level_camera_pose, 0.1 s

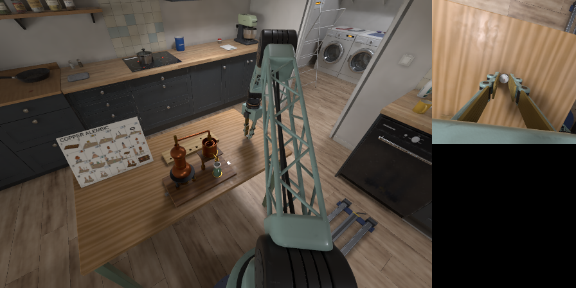R 238 853 1023, 0 100 0, 62 0 -79, 29. Base. Camera 898, 0 68 73, 100 0 0
R560713506500600500562500421029 B500500500

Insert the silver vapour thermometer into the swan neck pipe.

R559710505500600500562500421019
